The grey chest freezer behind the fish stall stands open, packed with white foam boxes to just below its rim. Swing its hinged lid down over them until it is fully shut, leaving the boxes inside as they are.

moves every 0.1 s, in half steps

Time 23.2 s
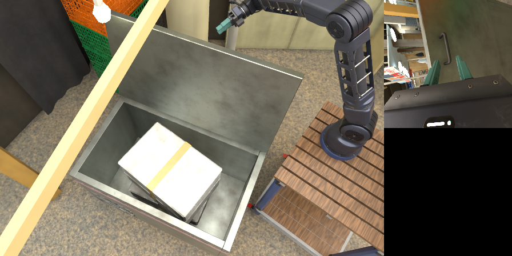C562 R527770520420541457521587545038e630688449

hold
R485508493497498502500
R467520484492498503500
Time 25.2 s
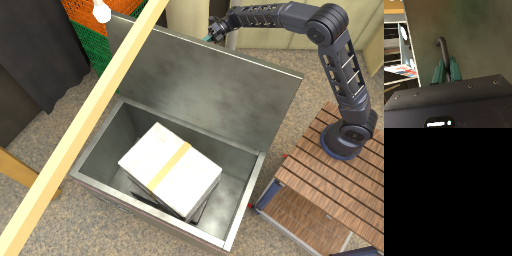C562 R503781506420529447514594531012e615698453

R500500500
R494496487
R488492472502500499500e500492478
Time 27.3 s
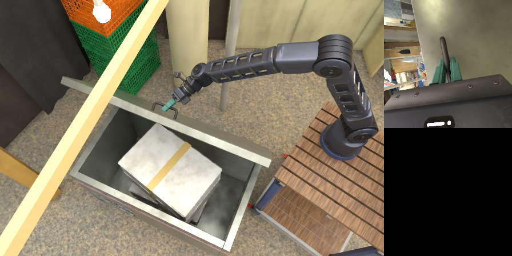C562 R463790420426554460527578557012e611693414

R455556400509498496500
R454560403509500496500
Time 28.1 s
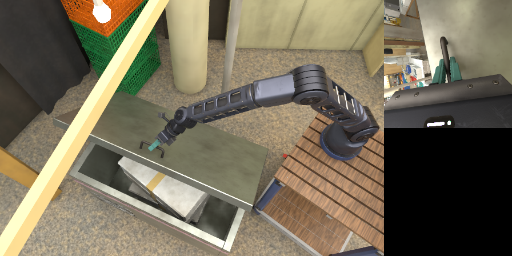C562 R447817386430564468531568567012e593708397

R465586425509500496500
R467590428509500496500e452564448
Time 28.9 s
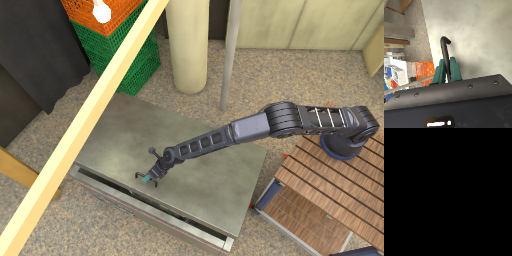C562 R436855362435572478535555576012e575734378

R480604453509500496500e463594440
R481602459509500496500
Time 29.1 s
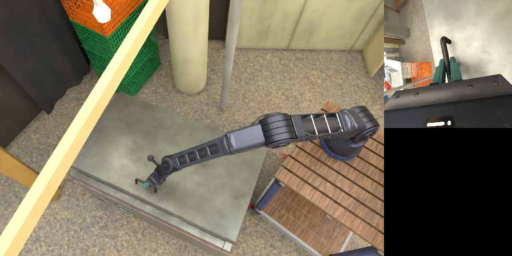C562 R434866358436574480536552578012e572743372

R486594466508500497500
R488582472508502497500
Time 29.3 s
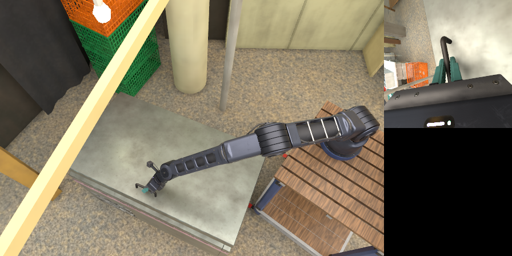C562 R433876356437576482536549579012e569751368

R491568477506502498500
R492556481
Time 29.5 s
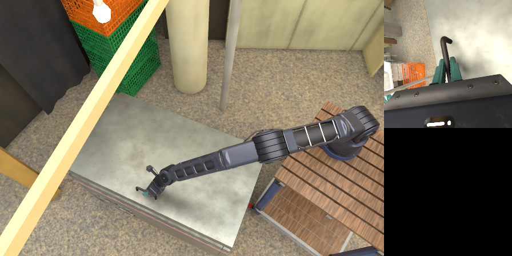C562 R432883354438577484537546581012e568758364

R494544485502502499500
R495534486502502499500
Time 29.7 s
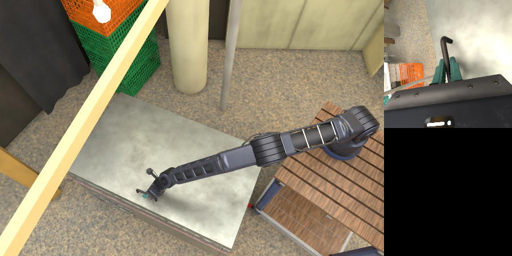C562 R432888353438577485537545581012e566763362

R498526490
R498520490502500499500
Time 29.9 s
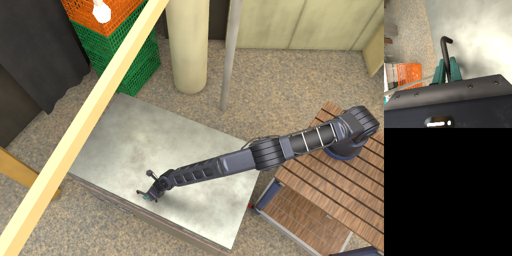C562 R432892352439578486538544582012e566767360

R496516491
R497512492
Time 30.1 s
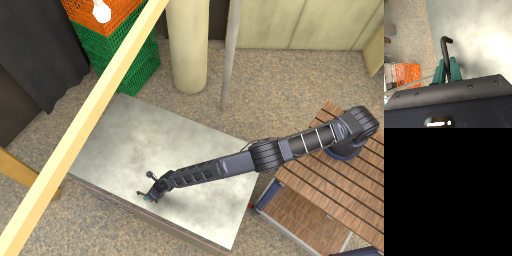C562 R432895352439578487538543582012e565770359

R497512492500502500500
R497510492
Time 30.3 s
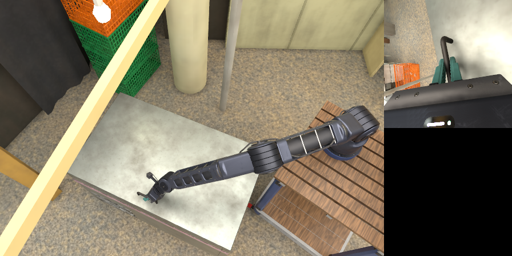C562 R431899352440579487538542582012e565772359

R497506492501502502500
R503492500500500500500
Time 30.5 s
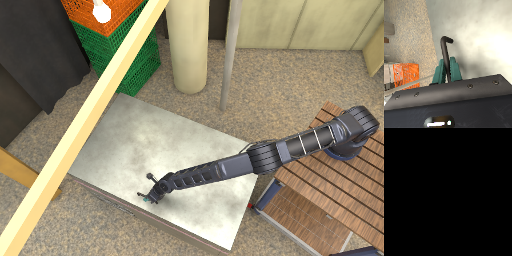C562 R431899352440579487538542582012e565774359

hold
hold
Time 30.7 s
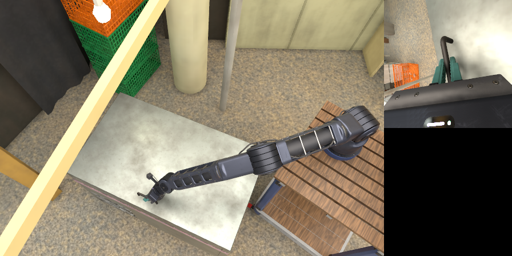C562 R431899352440579487538542582012e565774358

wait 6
R500498500500500500526
hold
hold
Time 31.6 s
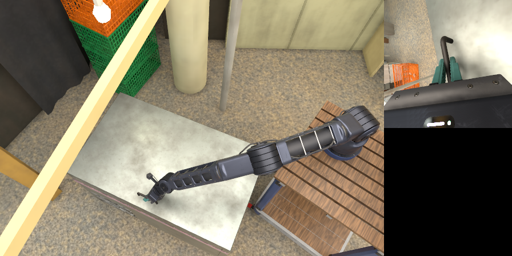C562 R431899352440579488538542583012e565774358

hold
hold
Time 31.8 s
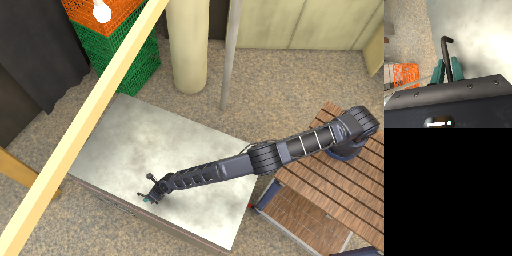C562 R431899351440579487538542583029e565774358

hold
hold
R501500502
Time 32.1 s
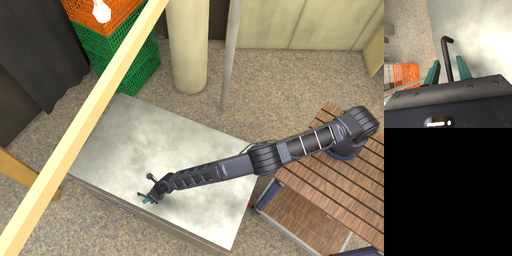C562 R431899352440579487538542583038e565774358

R501498502
R507486503
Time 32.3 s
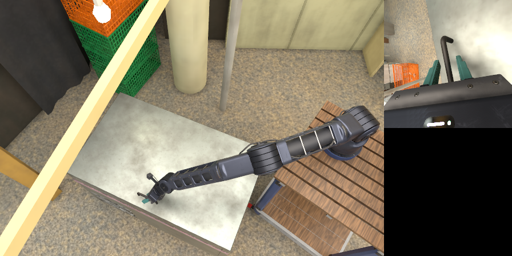C562 R432899352440579488538542583038e565774358

R515472504
R528448505
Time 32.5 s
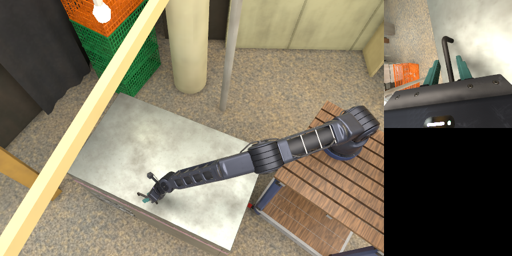C562 R433896352440579488538542582038e565772358

R540428509500500500540
R548404510500500500540
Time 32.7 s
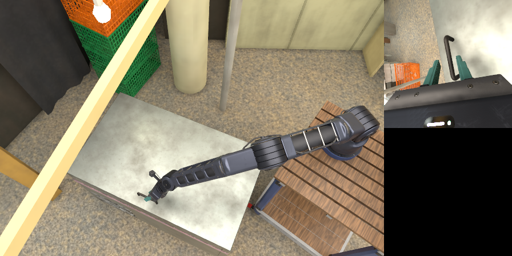C562 R435891352439579488538542582038e567764360

R558390513500500500540
R560390512500500500540
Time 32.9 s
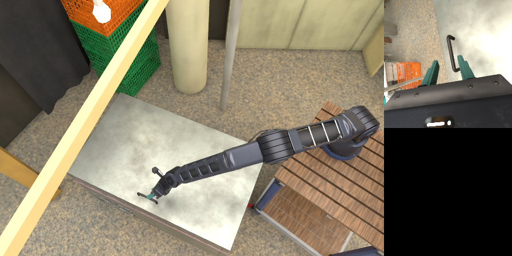C562 R442879354439578487538542582055e571754361

R557394512500500500540
R547416508500500497540
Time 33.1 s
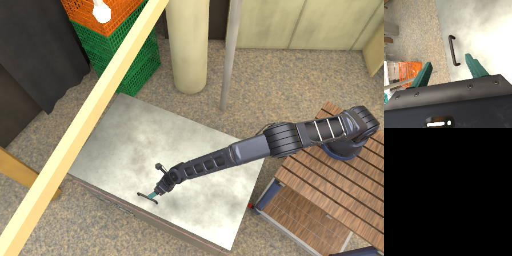C562 R446870355439578487538542582078e575744363

R536434506500500497532
R522462504
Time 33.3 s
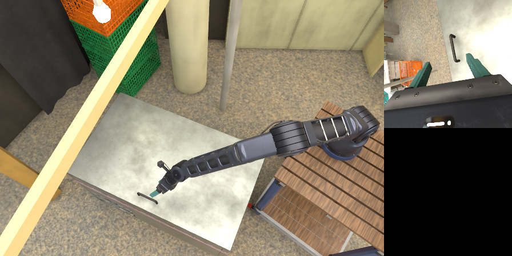C562 R449865355440579488538542583092e579738362

R510480503500500500500
hold
